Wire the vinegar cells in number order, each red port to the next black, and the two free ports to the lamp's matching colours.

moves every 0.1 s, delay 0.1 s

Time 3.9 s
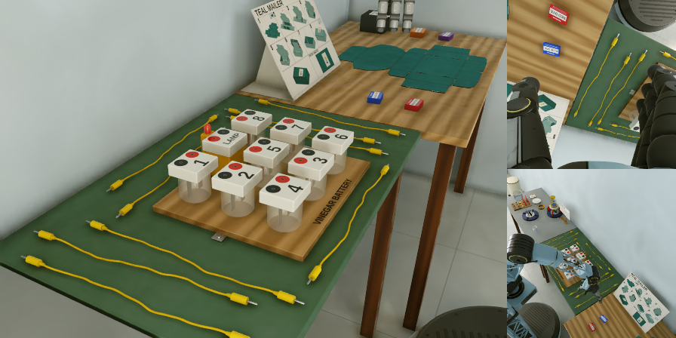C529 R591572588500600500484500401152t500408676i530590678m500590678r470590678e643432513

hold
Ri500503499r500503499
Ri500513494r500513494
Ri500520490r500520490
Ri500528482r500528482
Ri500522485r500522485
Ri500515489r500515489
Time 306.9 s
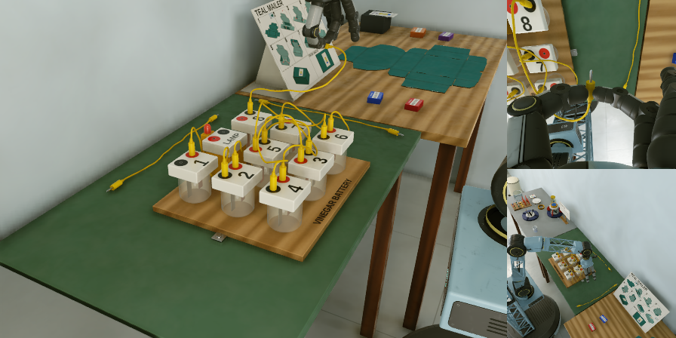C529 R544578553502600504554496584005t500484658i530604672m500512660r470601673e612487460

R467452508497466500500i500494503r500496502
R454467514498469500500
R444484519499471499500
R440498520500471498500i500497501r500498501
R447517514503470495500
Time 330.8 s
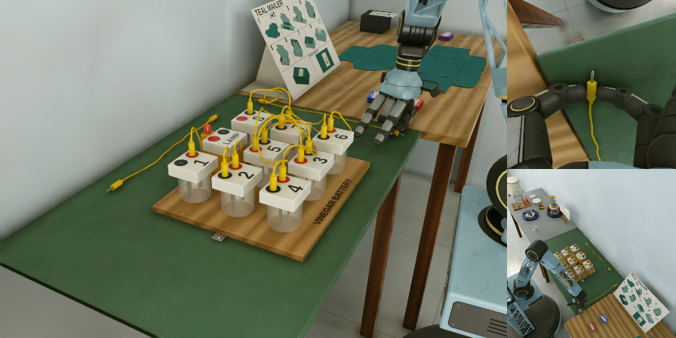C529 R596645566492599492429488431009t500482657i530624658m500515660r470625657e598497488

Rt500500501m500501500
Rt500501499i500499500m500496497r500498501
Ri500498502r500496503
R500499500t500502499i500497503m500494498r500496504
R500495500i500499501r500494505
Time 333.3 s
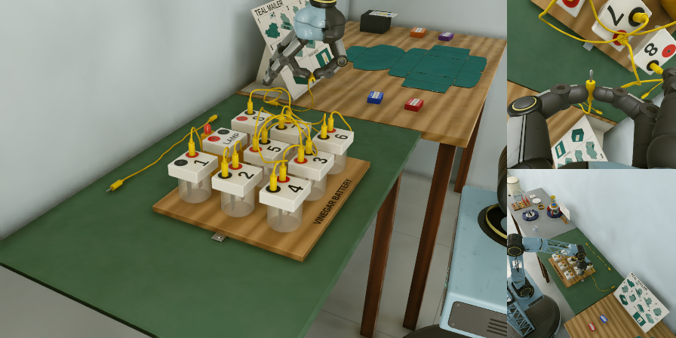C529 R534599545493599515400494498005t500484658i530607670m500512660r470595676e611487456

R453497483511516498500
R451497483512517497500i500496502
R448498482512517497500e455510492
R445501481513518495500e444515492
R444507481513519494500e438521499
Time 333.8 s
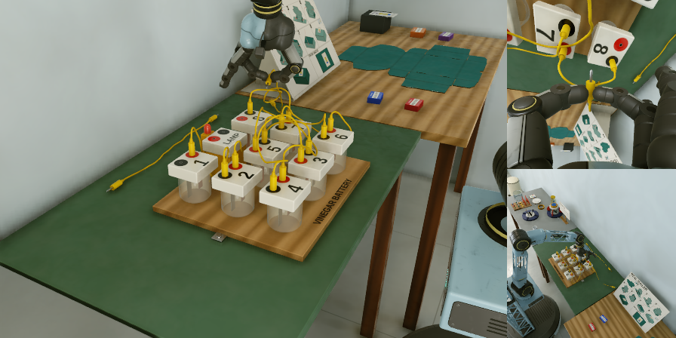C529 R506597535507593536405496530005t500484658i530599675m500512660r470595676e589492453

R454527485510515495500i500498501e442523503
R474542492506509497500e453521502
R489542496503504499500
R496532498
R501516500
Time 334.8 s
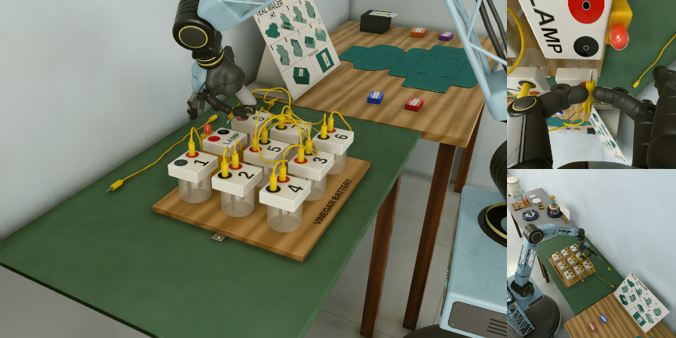C529 R489615529521586546412497548005t500484658i530597676m500512660r470595676e567501454

R499509500
R498516499
R497515497
R497506495
R497498494
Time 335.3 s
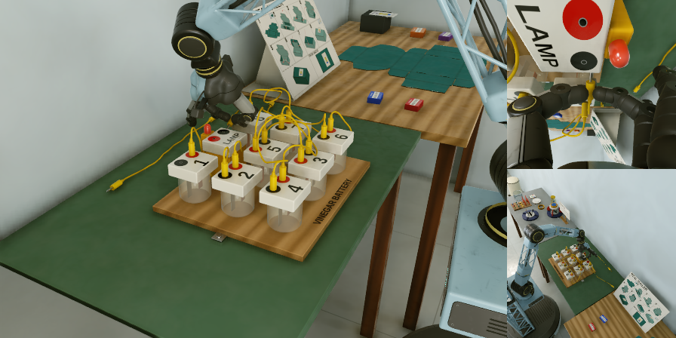C529 R488620528521586546412497548005t500484658i530597676m500512660r470595676e564503453

R497493493
R497490492
R495489491
R495491490
R495493490
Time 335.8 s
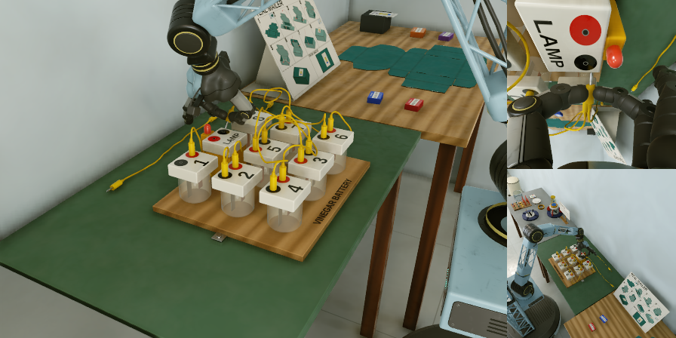C529 R487616525521586546412497548005t500484658i530597676m500512661r470595676e566502452

R494496490
R495497491
R497495494
R500492499
R501490502
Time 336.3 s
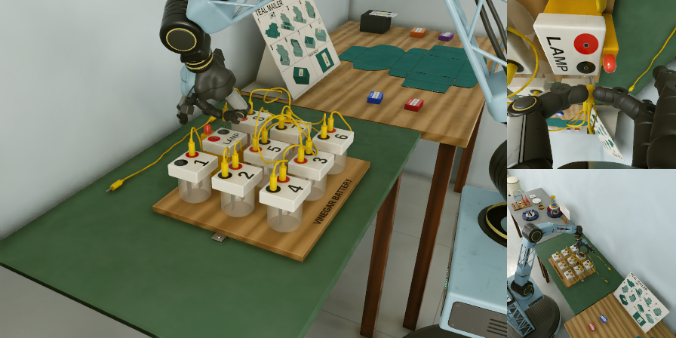C529 R485613521521586546412497547005t500484658i530597676m500512661r470595676e566502451

R501487503
R501481502500501500500
R502475503500503500500
R504466507500506499500
R508462514499508499500
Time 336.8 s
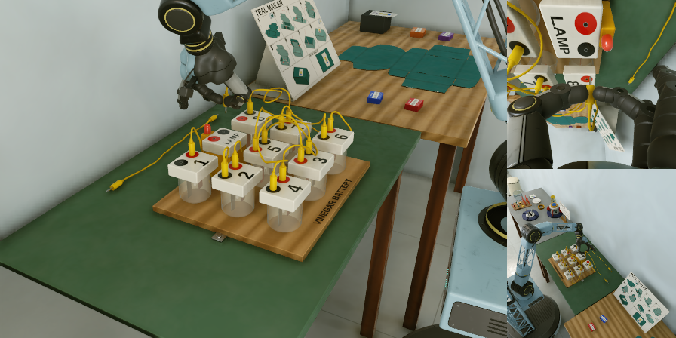C529 R486601523523586545414497551005t500484658i530597676m500512661r470595676e570500451

R514473524499512498500
R519490530499514498500
R515517524499512498500
R509534514499508499500
R503539505500505499500
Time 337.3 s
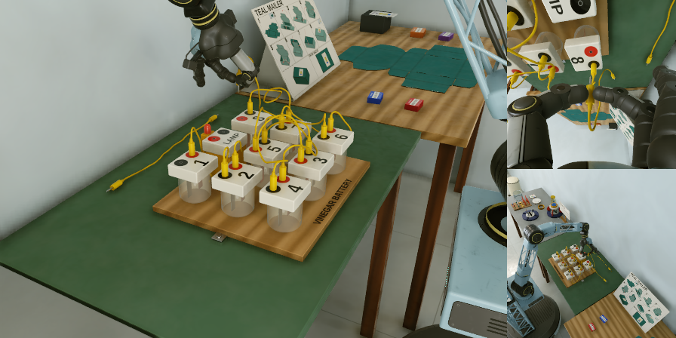C529 R493599533533587537425500566005t500484658i530597676m500512661r470595676e568501455

R501531502
R501516499500501500500
R500505499
R500500500
hold
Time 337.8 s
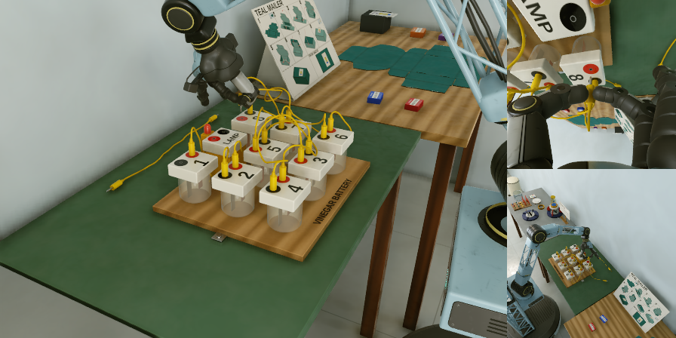C529 R493610534535587536428500569005t500484658i530597676m500512661r470595676e562505457

hold
hold
hold
R500504500502500499500
R501509500504500497500
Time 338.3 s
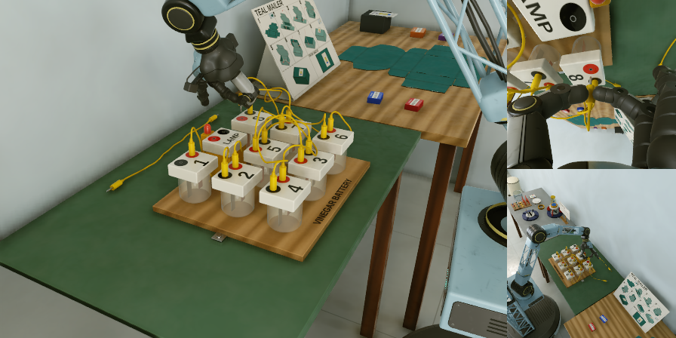C529 R493610534535586537428500569005t500484658i530597676m500512661r470595676e562505457

R501512500504500497500
R501511501503500497500
R501509501
R500508499
R500504499
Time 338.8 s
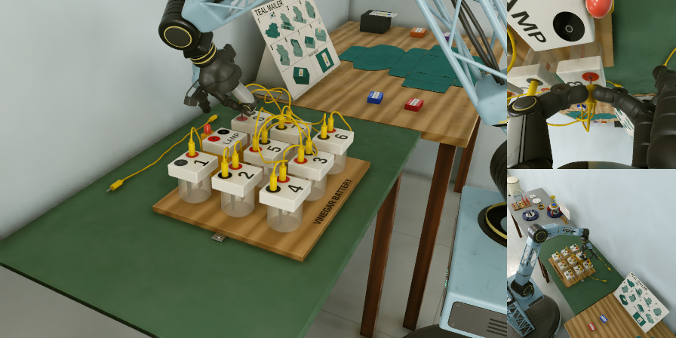C529 R494615534538583541428500569005t500484658i530597676m500512661r470595676e558507455

hold
R500501500
hold
Rt500511493i500500499m500483490r500502499
Rt500517488i500501499m500474482r500503498
Rt500520486i500500499m500470477r500502499
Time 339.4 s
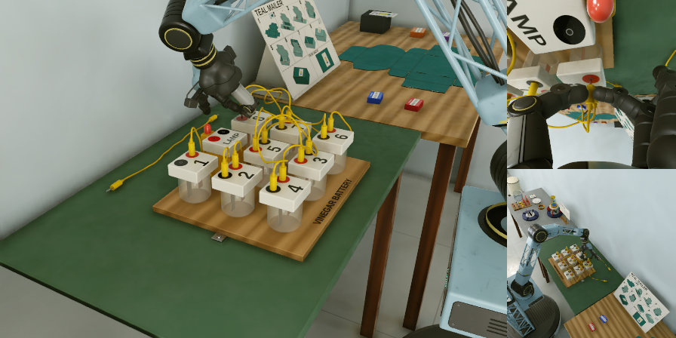C529 R494616534538583541427500569005t500484658i530596676m500512661r470595676e558507455

R500503500t500521486i500499500m500469477r500500499
R501506501r500499501
R501508501i500499501r500498501
R501508501t500521485
R501505501
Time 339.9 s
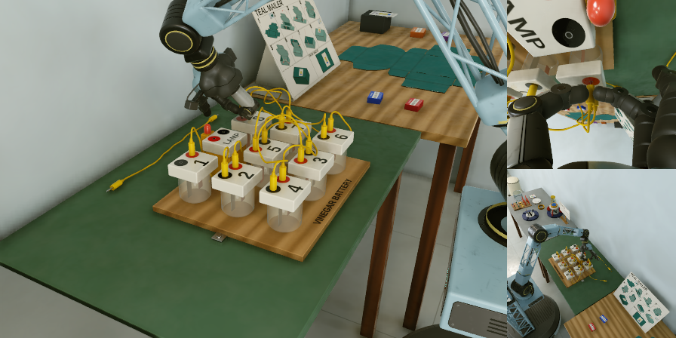C529 R494617534538583541427500569005t500484658i530596676m500512661r470596676e557508456

hold
hold
R500503501t500516489m500475483
Rt500506497m500490495
R501502501t500499500m500499500
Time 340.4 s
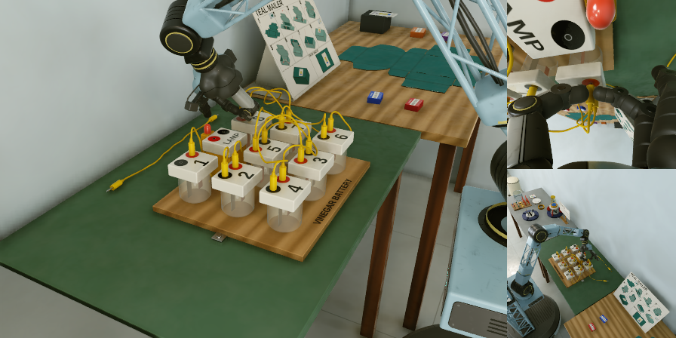C529 R494618534538583541427500569005t500484658i530595676m500512661r470595676e557508456

R501501501499500501500m500501500
R501497501496500504500t500499500
R502493502492500507500t500498500m500502500
R503489503489500511500t500496500m500504500
R502487503487500513500t500494500i500510495m500507500r500510495
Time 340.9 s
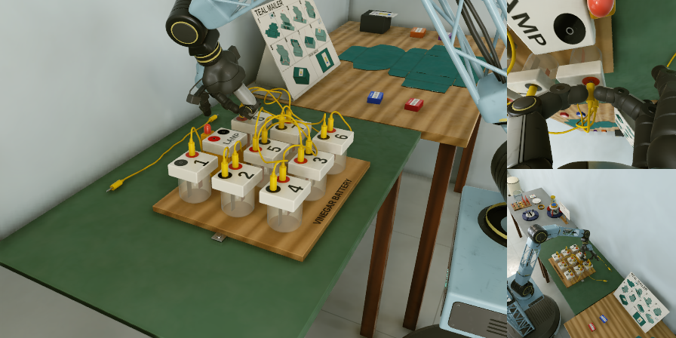C529 R494616535532588534427500569008t500483658i530595676m500514661r470595676e560506458

R502487503487500512500i500517491m500505499r500519489
R502490503489501510500t500498499i500523486r500520488
R501494502493501507500i500519487r500519487
Rt500501500i500510492r500513490
Ri500506494
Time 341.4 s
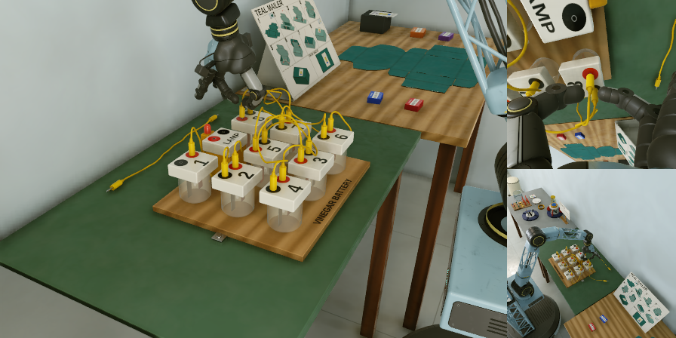C529 R494612535517597518428500569017t500478657i530620661m500519660r470619661e572500464

Ri500505496r500505496
Ri500505496
Ri500508493
Ri500504496
R501501500
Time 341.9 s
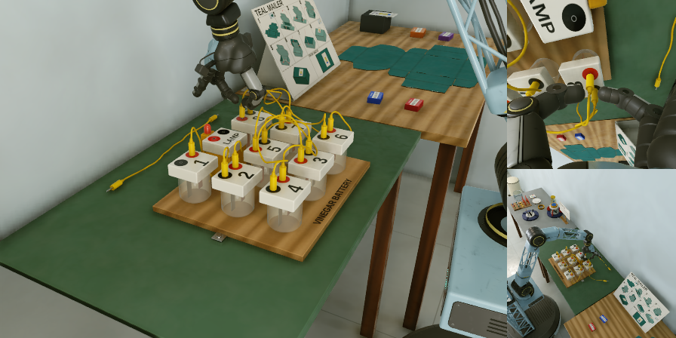C529 R494612535517597518428500569017t500479658i530625657m500519660r470625657e572500464

hold
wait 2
Rt500504500m500496500
Rt500505500m500495500
Rm500495500
Rt500504500m500495500
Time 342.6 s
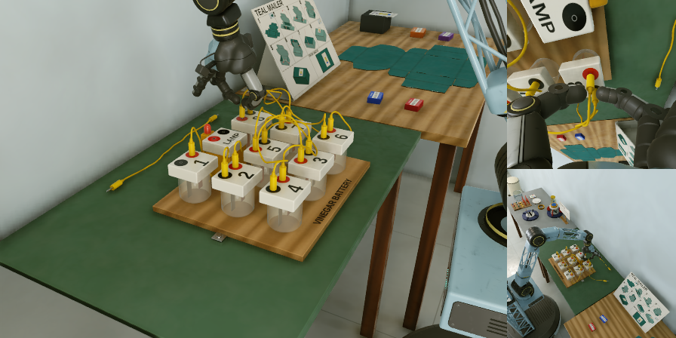C529 R495612535517597518428500569009t500483658i530625657m500515660r470625657e572500464

Rt500504500m500495500
Rm500495500
Rt500504500m500495500
Rt500504500m500499500
Rt500503498i500499501m500494497r500499501
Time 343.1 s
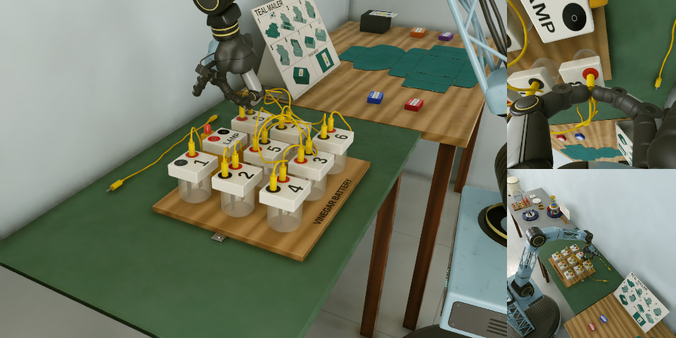C529 R495612535517597518428500569001t500486659i530625657m500510661r470625657e572500464

Rt500511493i500494505m500482488r500494505
Rt500517488i500493506m500471479r500493506
Rt500519486i500492506m500469476r500492506
R500501500t500517488i500492506m500472480r500492506
R501504501t500514491i500492506m500476484r500492506
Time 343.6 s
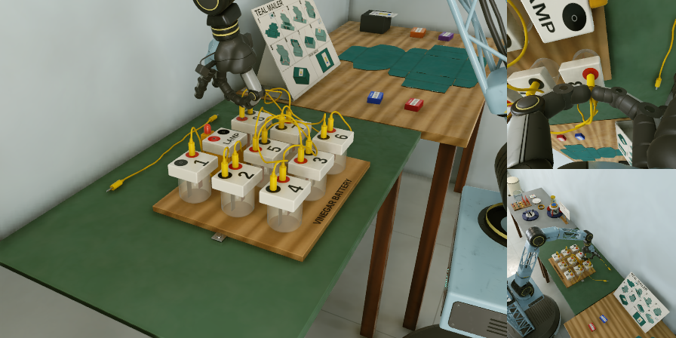C529 R495612535517597518428500569000t500487658i530616664m500510661r470616664e572500464

R501508501t500511493i500492505m500481488r500492505
R501511501t500512492i500492505m500478486r500492505
R501513501t500514491i500492505m500475484r500492505
R501515501t500516490i500492505m500473482r500492505
R501516501t500519488i500492505m500471479r500492505
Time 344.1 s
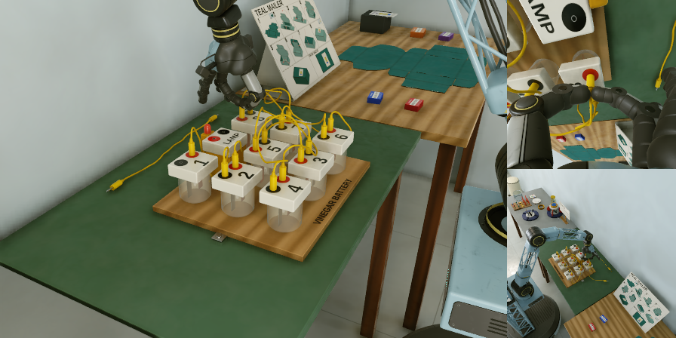C529 R495613535516597518428499569000t500486658i530606671m500510660r470605671e572500464

Rt500520487i500491504m500468477r500492504
Ri500493503
Ri500495502
Rr500497501
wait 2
R502510503t500518489i500503499m500471480r500503499
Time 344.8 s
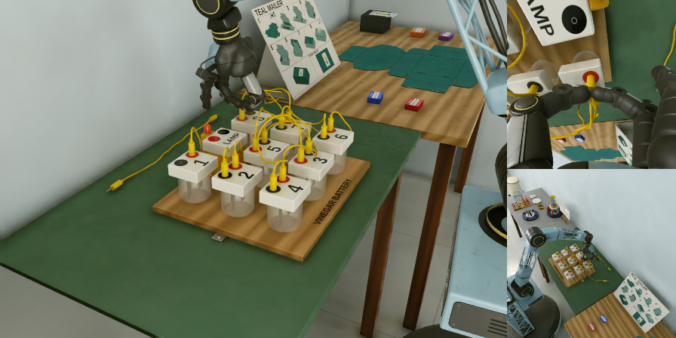C529 R495614535516597518428499569001t500486657i530595676m500510660r470594676e571500464

R502508503t500508495i500513493m500485490r500514493
R502506503t500496499i500521488m500503498r500521487
R502504502t500492501i500526483m500510500r500524484
R501501502t500491501m500512501r500518487
R500498501t500490503m500512503r500512491
R499495500t500495501m500504501r500505496
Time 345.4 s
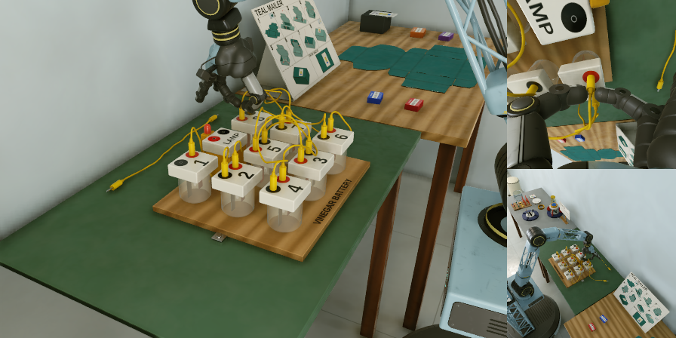C529 R495614536517597518428500569016t500480657i530623659m500519659r470621660e571501464

R499492499t500499501
R498482498500502500500t500501500i500501499m500498500
R497471497500506501500
R498465503499519503500
R502467513499532504500
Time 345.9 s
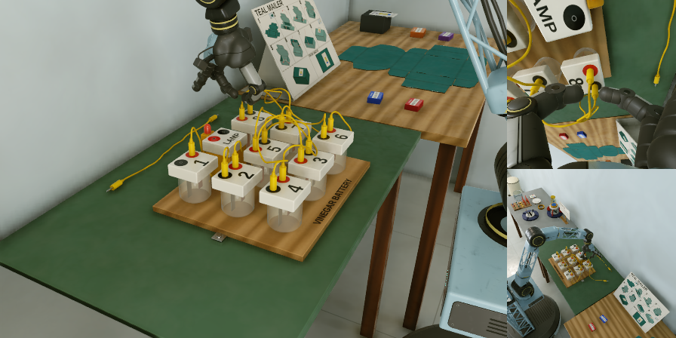C529 R494605535516597517433499574020t500477658i530624658m500520660r470625657e574499463

R507480530499539505500
R512493542500540505500i500502498
R515503552501540505500
R516507556502540505500
R517507557503540505500
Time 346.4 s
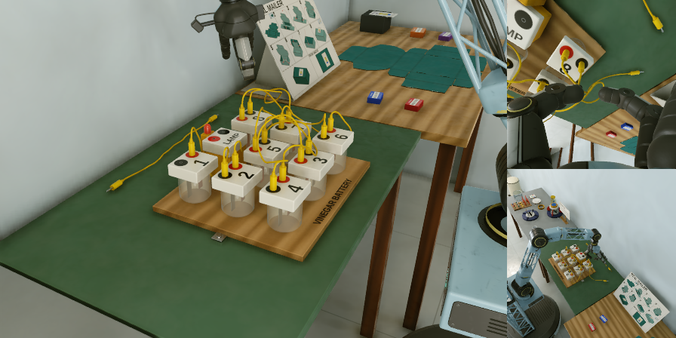C529 R498598551515599506489496599019t500477658i530623659m500520660r470625657e569503469

R517508557503539504500
R516510556504539504500
R515515554505539503500
R514526547506539502500
R511540538506537502500
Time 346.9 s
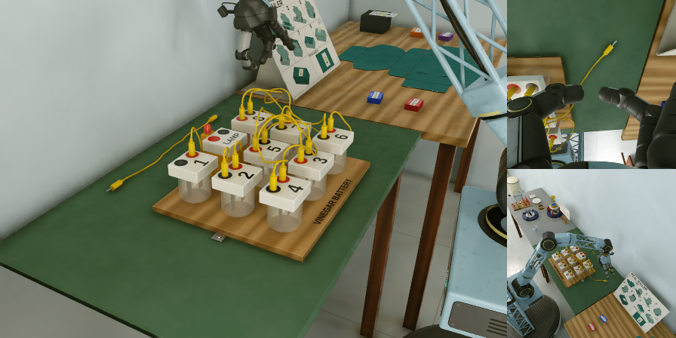C529 R506603580511599502558492581019t500477658i530623659m500520660r470625657e561512483

R507552524505531501500
R503556511504524500500
R500549502503516500500
R500536499503510500500
R501518499502505500500
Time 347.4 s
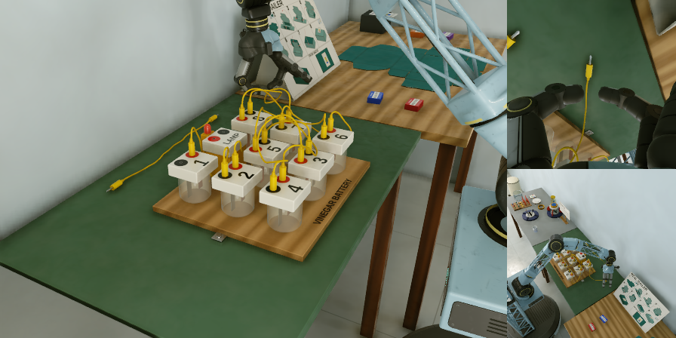C529 R509628591512599503591488541019t500477658i530623659m500520660r470625657e550523490

hold
hold
R500500500
hold
hold
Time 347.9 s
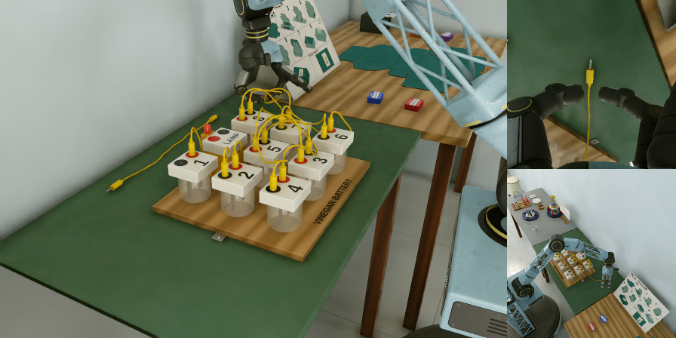C529 R509632591512599504592488536019t500477658i530623659m500520660r470625657e549525490

R501509500
R502519500
R502526501
R502525501
R502521501
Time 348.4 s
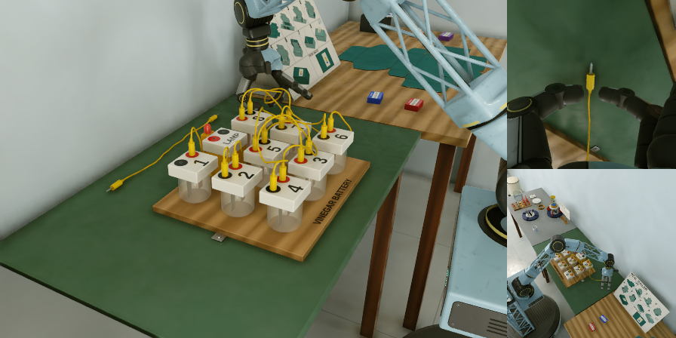C529 R510640592512599504592487537019t500477658i530623659m500520660r470625657e546528492

R502516500
R502507500
R501502500
hold
hold
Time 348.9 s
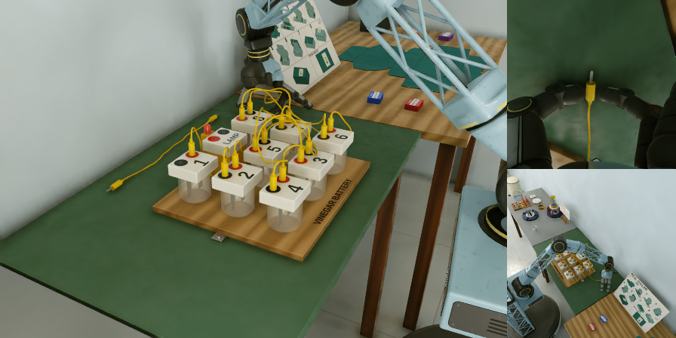C529 R510645592511599504592488536018t500478657i530623659m500519660r470625657e546529493

Rt500502501i500502498m500497500
Rt500504501m500495500
hold
Rt500503501m500495500
Rt500503501m500495500
Rt500503501m500495500
Rt500499500m500499499
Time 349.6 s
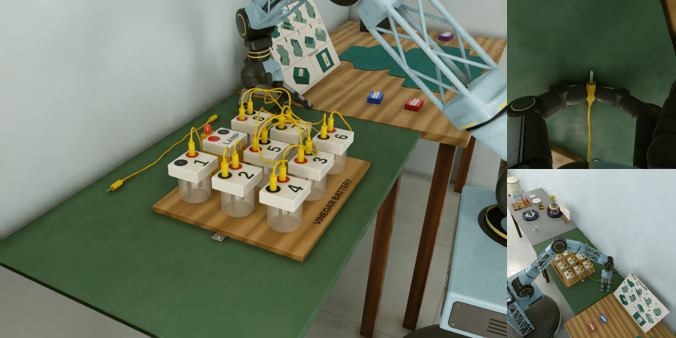C529 R510645592511599504592488536007t500483658i530622660m500513661r470625657e546529493

Rt500501499i500501499m500495497r500498502
Ri500498502r500495504
Ri500497502m500496498r500495505
R500500500t500502499m500496498
R500498500r500495504
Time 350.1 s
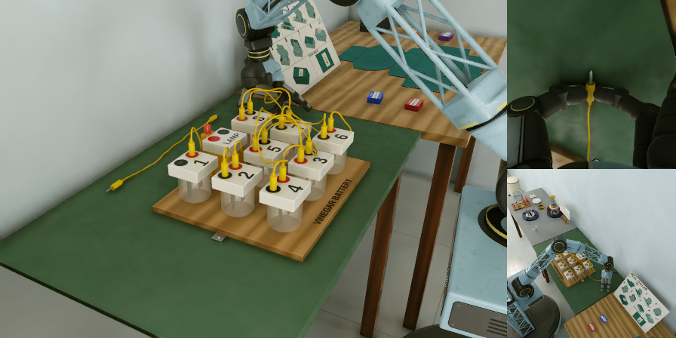C529 R511645592511599504592488536007t500483657i530616664m500513660r470620661e546529493

R499491500500499500500i500502498
R498480499
R498465498500496501500
R499451498499490501500r500498501
R502440498499483502500
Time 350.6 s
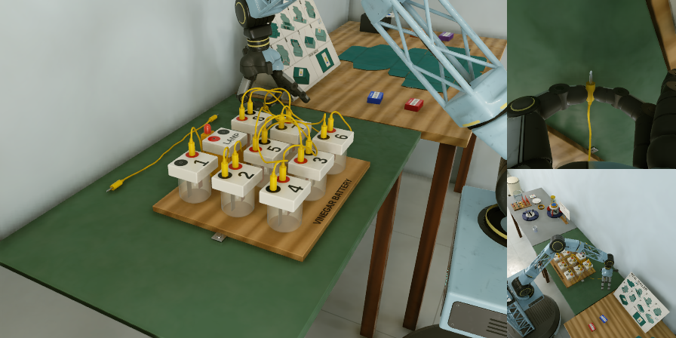C529 R510632591510599505590489543007t500483657i530613667m500513660r470615665e550523490

R503437496498477503500
R505437492497471503500
R506439489496466503500
R506441483496463503500t500503499i500505496m500496498r500499501
R504445475496462503500i500504497m500495498r500498502
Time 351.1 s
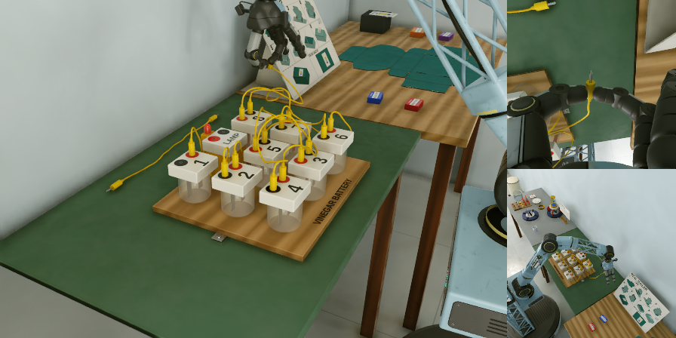C529 R512600586502600504555496584006t500483657i530613667m500512659r470614665e568508486

R502452464496463501500t500504499m500494498r500496503
R498462453497466500500i500502498m500493497r500495503
R492472445498468500500t500505498i500501499m500492497
R487481441499470500500t500506497i500499500m500491496r500496502
R481491441499471499500t500507496i500501499m500491495r500495503
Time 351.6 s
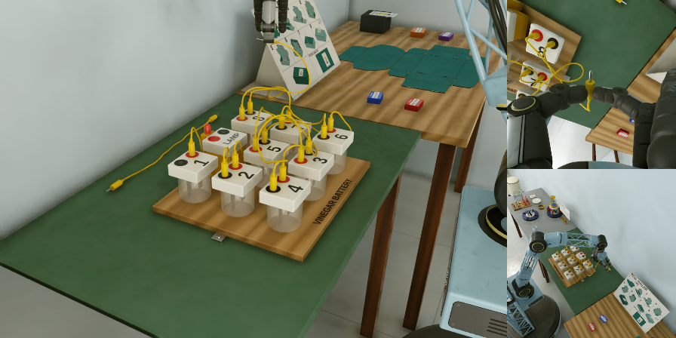C529 R511582565500600501501499600005t500483658i530612668m500511660r470609669e581499476

R475500443499471499500t500508496i500501499m500490495r500495503
R470511447501469497500m500489494r500494503
R469521452504468492500t500509495i500502498m500488493r500495503
R470532460508468487500i500502499m500487493r500495503
R475539471513469483500t500510494i500502499m500486492r500495503
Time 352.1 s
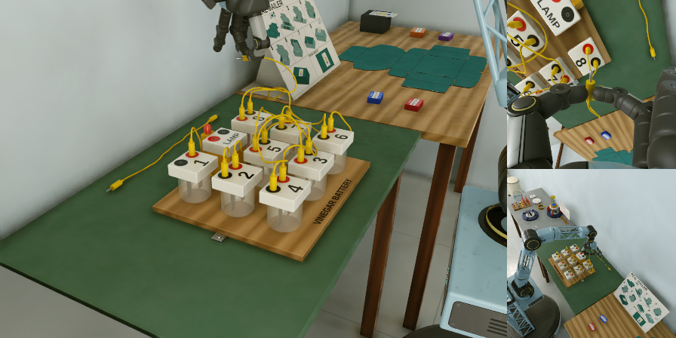C529 R498586537507600506447499585005t500483658i530607671m500511660r470601673e585495465

R481545481517471483500
R485552485520473484500i500501499r500496502
R491551490518478488500
R496541495512486493500
R500526499507493497500i500497502r500498500
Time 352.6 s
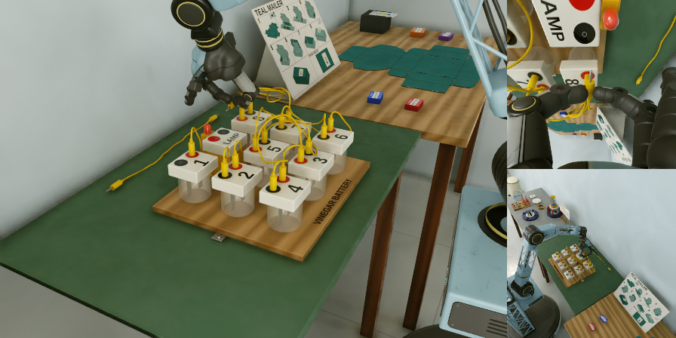C529 R490612529522588543413498550005t500483658i530608670m500512661r470596676e569501457

R500512500503497500500i500496502
hold
hold
Ri500496502
hold
R500504500503500498500i500495502
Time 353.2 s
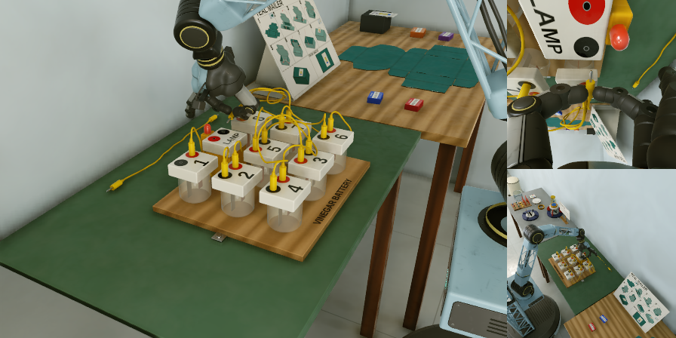C529 R489615529521587546412496547005t500483658i530602673m500512661r470594676e568501456

R499512499508501495500
R497516496509501495500i500497501
R496511495506500497500i500496502
R498502494
R497495494500500500500
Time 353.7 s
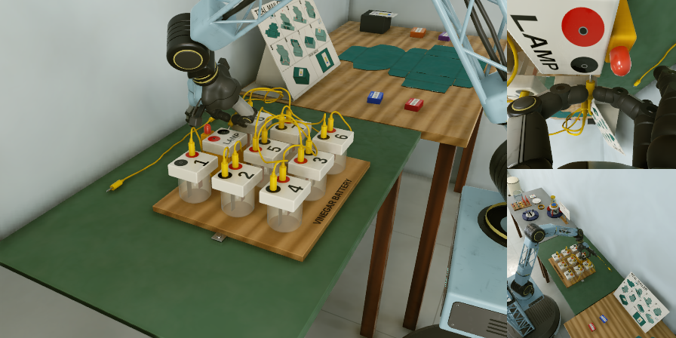C529 R488620528526580554412497547005t500483658i530596676m500512661r470594676e562504452

R497492493498500501500
R496490493496500502500
R495491492495500503500
R495492492494500504500
R495494491495500503500
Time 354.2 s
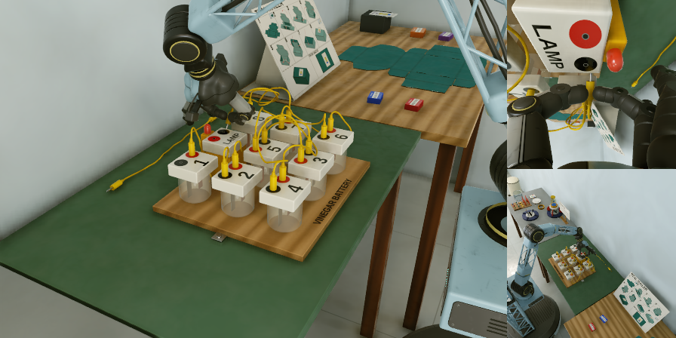C529 R486616524523584549412496547005t500483658i530594677m500512661r470594676e565502453

R495496490496500502500
R496497492
R499494498
R500491501
R501489501
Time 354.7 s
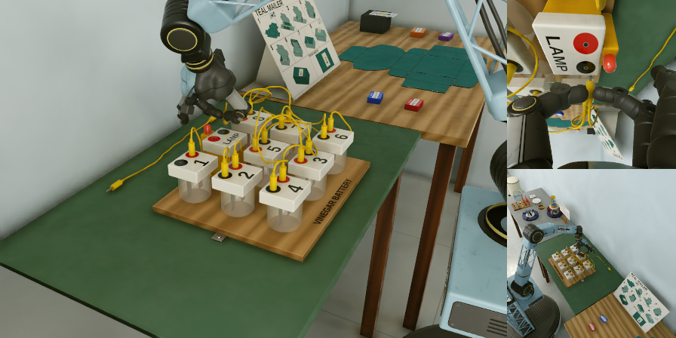C529 R485613521521587545412496548005t500484658i530594677m500512661r470594676e567501453

R501485501
R500480500500499500500
R498474496500498500500
R496468489500498499500
R492472480500497498500
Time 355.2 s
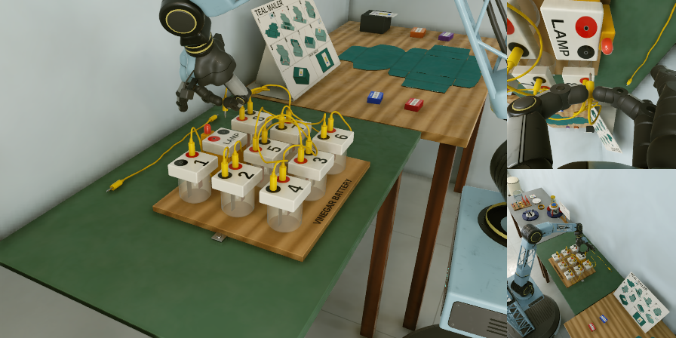C529 R485603520520587546411496546005t500484658i530594677m500512661r470594676e572499452

R487485470499495498500
R487504468499495498500
R490523474500496498500
R494532485500497499500
R497529494
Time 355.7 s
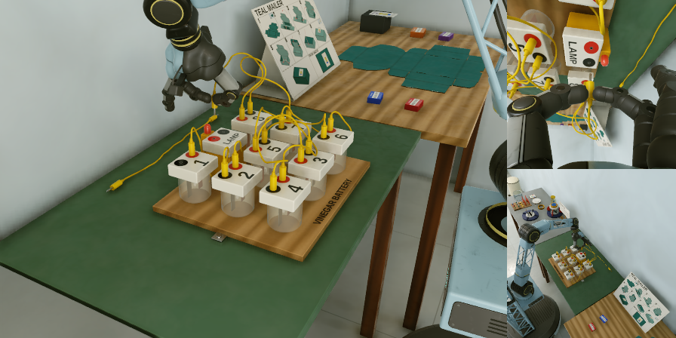C529 R479603507520586547408500539005t500484658i530594677m500512661r470594676e569500449

R500519498499499500500
hold
R500502500
hold
hold
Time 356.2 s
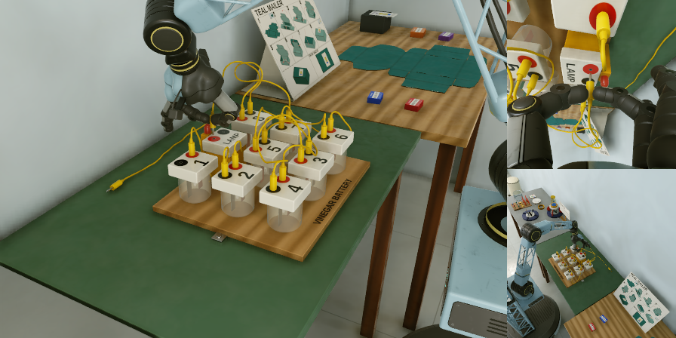C529 R479610506519587546408500538005t500484658i530594677m500512661r470594676e567501449

hold
hold
R501501500501500500500
R501505500504500500500
R501509500506500500500
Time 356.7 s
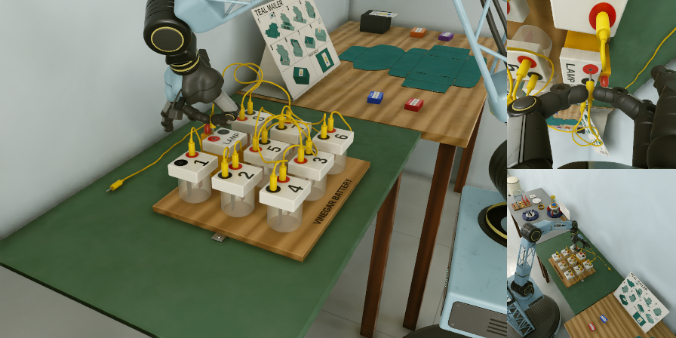C529 R479610506519586547408500538005t500484658i530594677m500512661r470594676e567501449

R500510500
R501508501
R501505501
hold
hold
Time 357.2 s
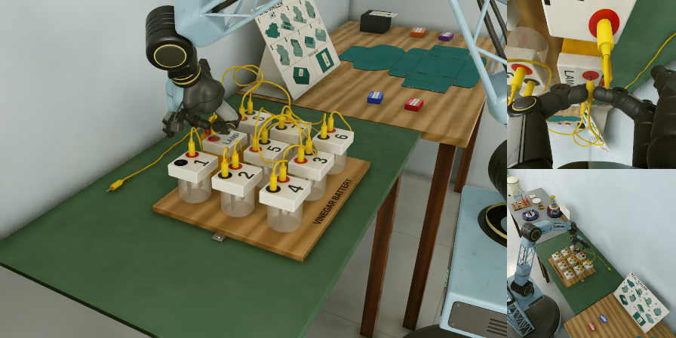C529 R479614506519584551408498538005t500484658i530594677m500512661r470594676e565502447

hold
Rt500511493i500502499m500483490r500502500
Rt500517489i500503498m500474483r500503499
R500503500t500520486i500502499m500470478r500502500
R500505500t500521485m500469477r500499500
R500507501i500499501
